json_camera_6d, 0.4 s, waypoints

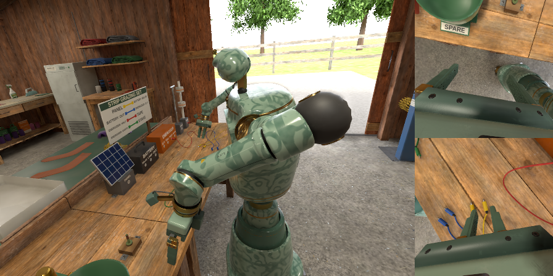R -46 -11 1544, -21 98 0, -78 -17 60, 28. L -69 275 572, -14 87 47, 30 -41 86, 110. Base. Camera 669, -9 -91 -40
{"right": {"position": [-0.046, -0.011, 1.544], "rotation": [-0.588, -0.125, -0.799, -0.781, -0.167, 0.601], "gripper": 0.028}, "left": {"position": [-0.069, 0.275, 0.572], "rotation": [-0.943, -0.264, 0.202, 0.300, -0.413, 0.860], "gripper": 0.110}, "base": [0.000, 0.000, 0.000]}

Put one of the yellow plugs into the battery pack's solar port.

{"right": {"position": [-0.050, 0.045, 1.560], "rotation": [-0.544, -0.116, -0.831, -0.819, -0.142, 0.556], "gripper": 0.028}, "left": {"position": [-0.069, 0.275, 0.572], "rotation": [-0.943, -0.264, 0.202, 0.300, -0.413, 0.860], "gripper": 0.110}, "base": [0.000, 0.000, 0.000]}
